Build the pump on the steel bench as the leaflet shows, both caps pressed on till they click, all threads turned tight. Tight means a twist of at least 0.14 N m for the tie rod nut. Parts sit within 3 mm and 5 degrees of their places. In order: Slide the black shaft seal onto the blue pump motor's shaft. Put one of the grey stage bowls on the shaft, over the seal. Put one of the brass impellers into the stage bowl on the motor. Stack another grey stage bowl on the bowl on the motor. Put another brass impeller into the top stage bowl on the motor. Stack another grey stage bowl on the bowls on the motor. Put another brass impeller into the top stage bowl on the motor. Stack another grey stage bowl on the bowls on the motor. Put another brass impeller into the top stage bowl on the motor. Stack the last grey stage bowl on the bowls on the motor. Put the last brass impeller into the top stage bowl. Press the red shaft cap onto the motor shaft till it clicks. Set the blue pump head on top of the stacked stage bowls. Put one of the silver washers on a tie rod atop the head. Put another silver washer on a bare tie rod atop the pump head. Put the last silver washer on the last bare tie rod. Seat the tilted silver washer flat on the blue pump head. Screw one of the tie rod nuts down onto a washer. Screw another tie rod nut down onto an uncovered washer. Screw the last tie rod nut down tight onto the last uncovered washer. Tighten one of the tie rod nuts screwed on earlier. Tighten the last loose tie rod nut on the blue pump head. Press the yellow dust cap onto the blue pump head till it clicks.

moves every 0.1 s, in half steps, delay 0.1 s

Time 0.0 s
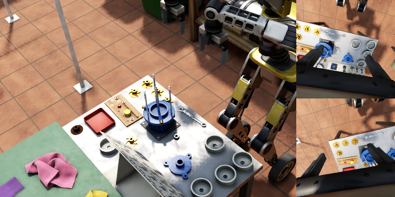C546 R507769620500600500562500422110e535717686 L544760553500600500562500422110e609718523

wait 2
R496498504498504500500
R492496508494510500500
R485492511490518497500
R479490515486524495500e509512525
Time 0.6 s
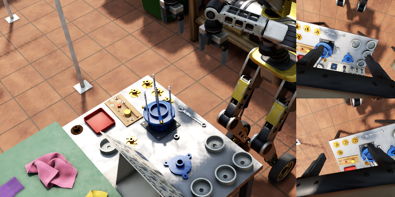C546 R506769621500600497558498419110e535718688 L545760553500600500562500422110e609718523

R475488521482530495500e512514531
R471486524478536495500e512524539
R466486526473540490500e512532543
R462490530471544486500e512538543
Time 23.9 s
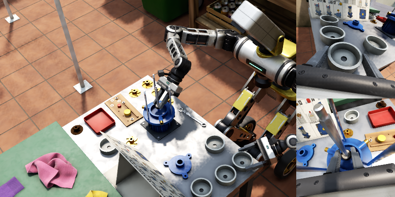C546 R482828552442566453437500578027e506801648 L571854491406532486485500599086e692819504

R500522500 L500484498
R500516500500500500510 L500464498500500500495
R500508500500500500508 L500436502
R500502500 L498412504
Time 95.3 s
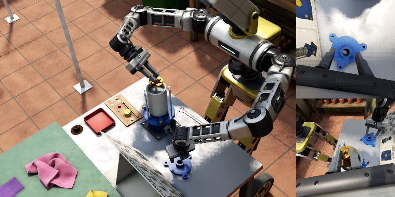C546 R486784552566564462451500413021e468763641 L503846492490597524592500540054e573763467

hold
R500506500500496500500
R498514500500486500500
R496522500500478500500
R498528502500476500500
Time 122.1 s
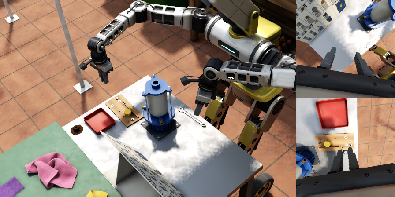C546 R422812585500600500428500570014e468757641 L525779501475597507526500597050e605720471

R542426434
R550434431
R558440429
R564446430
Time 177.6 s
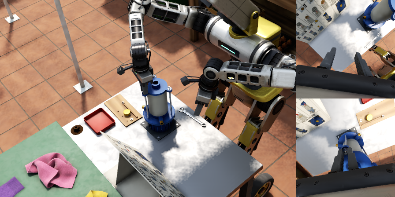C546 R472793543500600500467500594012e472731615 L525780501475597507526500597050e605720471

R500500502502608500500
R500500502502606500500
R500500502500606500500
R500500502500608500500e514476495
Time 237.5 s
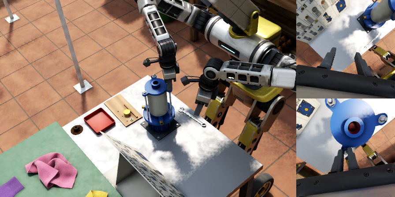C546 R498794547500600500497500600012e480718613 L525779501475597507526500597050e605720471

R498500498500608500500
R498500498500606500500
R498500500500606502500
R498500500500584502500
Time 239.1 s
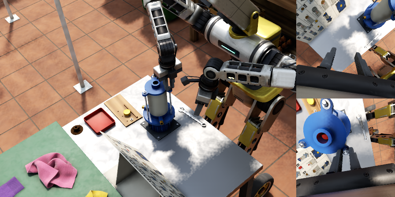C546 R498794547500600500581500559018e486711612 L525779501475597507526500597050e605720471

R500500500500396502500
R500502500500396500500
R500502500500396500500
R500500500500396500500
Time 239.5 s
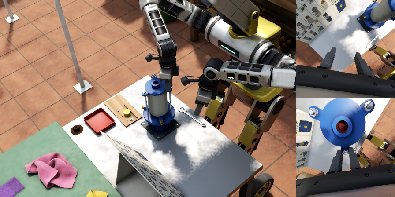C546 R498794547500600500515500599018e481717613 L525779501475597507526500597050e605720471

R500500500500396500500e484522501
R500500500500396500500
R500500500500396500500
R500500500500396500500
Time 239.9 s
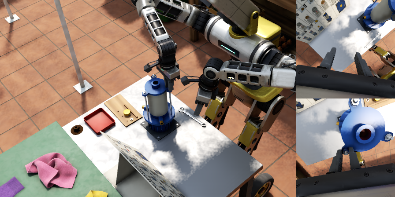C546 R498794547500600500441500581018e477722613 L525779501475597507526500597050e605720471

R500500500500396500500e488522501
R500500500500396500500
R500500500500396500500
R500500500500396500500e490520499
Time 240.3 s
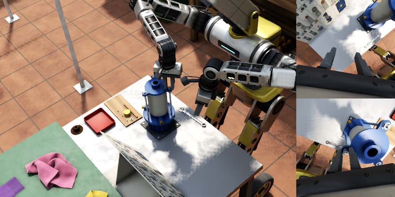C546 R498794547500600500401500516018e474728614 L525780501475597507526500597050e605720471

R500500500500418500500
R500500500500460500500
hold
hold
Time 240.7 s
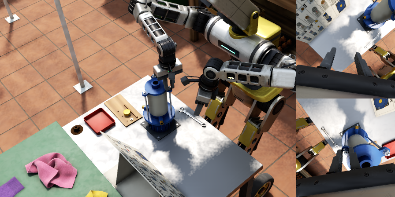C546 R498794547500600500408500460018e472731613 L525779501475597507526500597050e605720471

R500500500500502500495
hold
R500500500500500500496
hold
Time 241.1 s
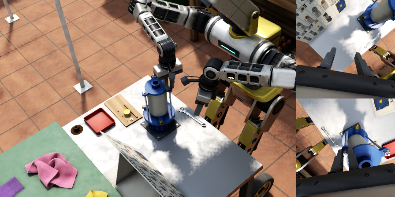C546 R498794547500600500408500460013e472731613 L525779501475597507526500597050e605720471

hold
hold
R500500500500524500496
R500500500500568500500
R500500500500600500500e510476501
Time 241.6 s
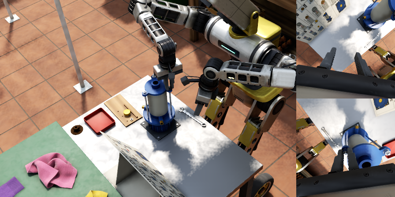C546 R498794547500600500406500466012e472731613 L525779501475597507526500597050e605720471

R500500500500608500500
R500500500500608500500
R500500500500610500500e516474499
R500500500500610500500
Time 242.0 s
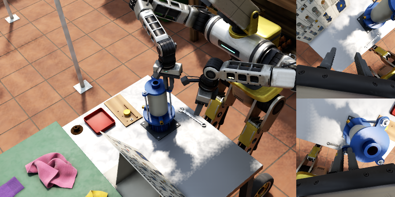C546 R498794547500600500409500542012e474726614 L525780501475597507526500597050e605720471

R500500500500610500500
R500500500500608500500e518472497
R500500498500608500500
R500500498500610500500
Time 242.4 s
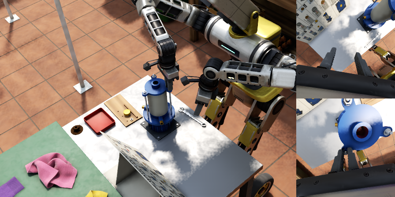C546 R498794547500600500469500595012e478720614 L525779501475597507526500597050e605720471

R500500498500610500500
R500500498500610500500e528468494
R500502498500610500500
R500500498500584500500
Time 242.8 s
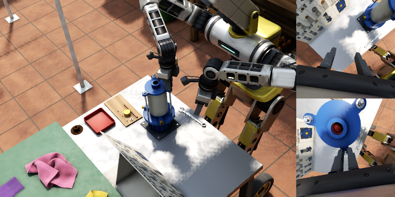C546 R498794547500600500549500587012e483714613 L525780501475597507526500597050e605720471

R500500498500540500500
hold
hold
R500500496500500500510
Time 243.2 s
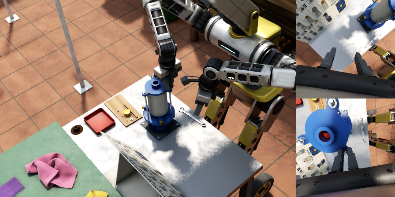C546 R498794547500600500579500562012e486711612 L525779501475597507526500597050e605720471

R500500496500500500506
hold
hold
R500498502
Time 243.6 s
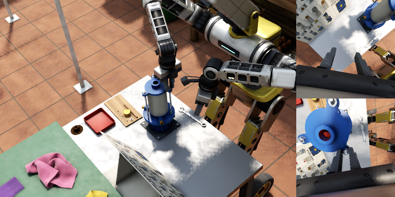C546 R498794547500600500579500562018e486711612 L525779501475597507526500597050e605720471

R500486502
R500468500500498500500
R496448500500496500500
R486436499500490500500
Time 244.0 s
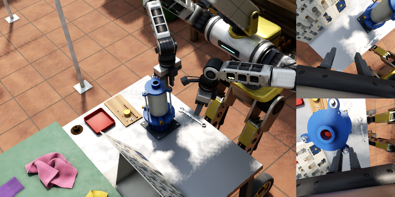C546 R498791547500600500578500562018e487710613 L525779501475597507526500597050e605720471

R470440498500478500500
R450448497500464500500
R430454498500452500500
R418460497500444500500
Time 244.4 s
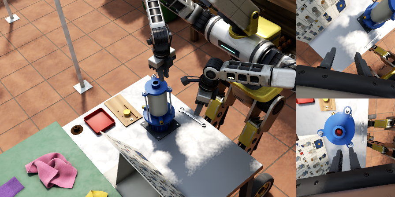C546 R492778547500600500567500574018e486710617 L525779501475597507526500597050e605720471

R414478501500444500500
R414500503500450502500
R415528507500456502500
R417550511500462500500e474536502
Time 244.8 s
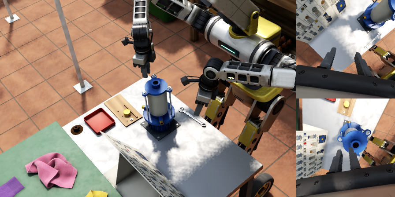C546 R476772547501600500537500593018e480717619 L525779501475597507526500597050e605720471

R421566513500468500500
R425572514500472502500
R427574514500474502500
R431576514500472502500
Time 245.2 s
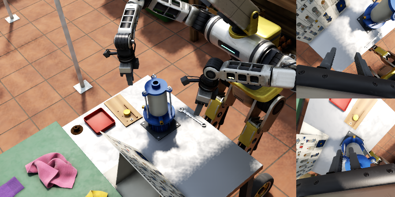C546 R456786549500600500508500600018e474726619 L525779501475597507526500597050e605720471

R441582515500470500500
R449588517498470500500
R461594518498470502500
R475598519500468502500
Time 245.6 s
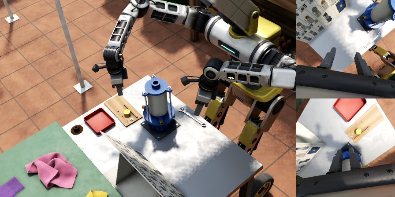C546 R443804553501600500486500599018e469736619 L525779501475597507526500597050e605720471

R491600519500468502500e485554509
R505600518500468500500
R517600519500470500500
R527596518498472500500
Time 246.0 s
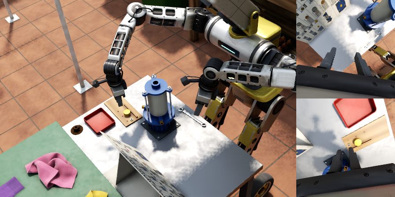C546 R440826557500600500463500593018e466748620 L525780501475597507526500597050e605720471

R531588518498474500500
R531578516500478500500e496546508
R523558509500484502500
R516536507500490502500
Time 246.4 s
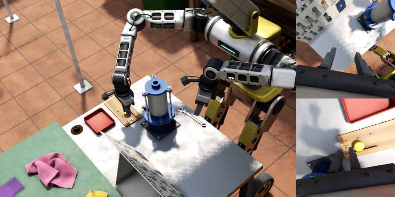C546 R446845561500600500445500584018e465757622 L525779501475597507526500597050e605720471

R508516502500494500500
hold
hold
hold
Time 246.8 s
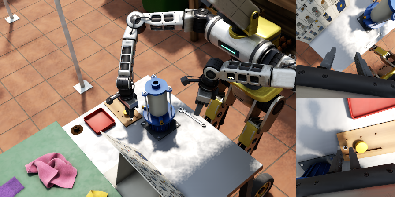C546 R448850562500600500441500581018e465760622 L525779501475597507526500597050e605720471

R500514500
R502528500500498500500
R502532500
R502526500500498500500
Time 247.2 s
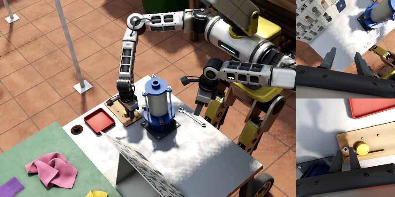C546 R448853562500600500441500580018e465761621 L525779501475597507526500597050e605720471

R500520500
R500516502
hold
R500502500500500500495
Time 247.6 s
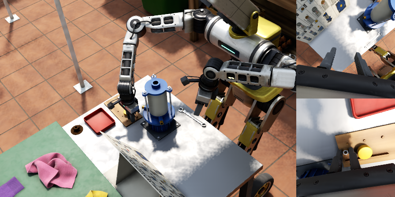C546 R449858562500600500440500580018e465764620 L525779501475597507526500597050e605720471

hold
R500500500500500500496
hold
R500500500500500500496
hold
R500498500
R500484500
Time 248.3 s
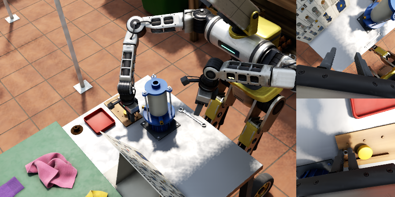C546 R449858562500600500440500580012e465764620 L525779501475597507526500597050e605720471

R498466500
R494440502500496500500
R486420503500492500500
R466414506500482500500
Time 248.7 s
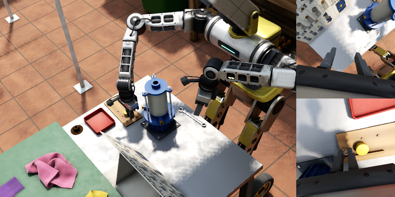C546 R448851562500600500439500579012e465760622 L525779501475597507526500597050e605720471

R445418511500472500500
R431424514500464500500
R427426516500458500500
R429424516502448500500
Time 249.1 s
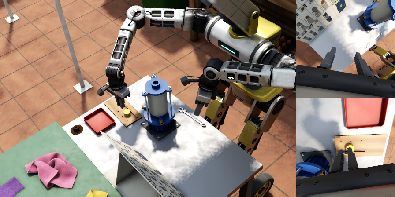C546 R437833564500600500425500566012e466754627 L525779501475597507526500597050e605720471

R435422514502438500500
R451424511500428500500e503474488
R467428510500422500500
R484434507500420502500
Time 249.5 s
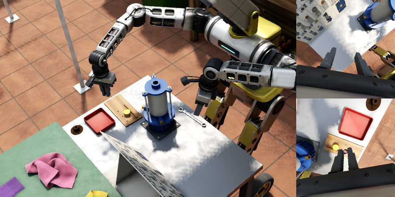C546 R424816567500600500404500527012e466750625 L525779501475597507526500597050e605720471

R496442504500420502500
R502446504500422500500
R506448504500422500500
R512452503502420500500
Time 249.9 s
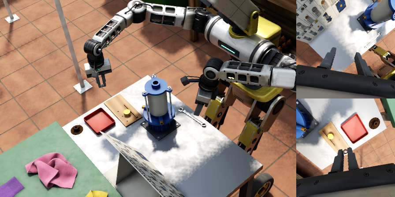C546 R422803569500600500405500468012e467746625 L525779501475597507526500597050e605720471

R516452501502420500500
R522456501500420500500
R528460502500420500500e507482516
R536466502500422500500e507482518
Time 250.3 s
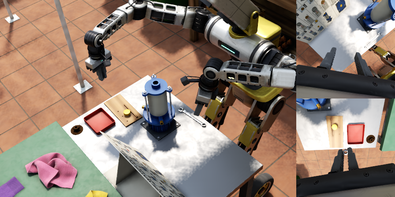C546 R426792569500600500440500420012e468743627 L525780501475597507526500597050e605720471

R544470501500422498500
R554476501502422498500
R562480500500422500500
R574486500500422500500
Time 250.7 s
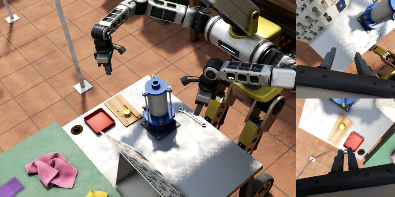C546 R435785569500600500496500400012e469741632 L525779501475597507526500597050e605720471

R584492499500420500500
R590496497500420498500e507496522
R594498498502422498500
R598500498502422498500
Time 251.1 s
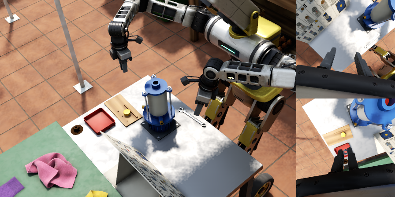C546 R453783569499600500553500415012e470741638 L525779501475597507526500597050e605720471

R596500498500424498500
R588502499500430498500
R576502498500440498500
R554500497500456498500e500494494
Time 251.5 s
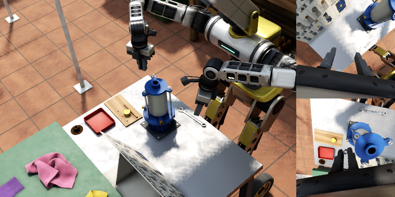C546 R473783569499600500590501457012e471741639 L525779501475597507526500597050e605720471

R534500498500472500500e502490496
R516500499500486500500
hold
R500500500
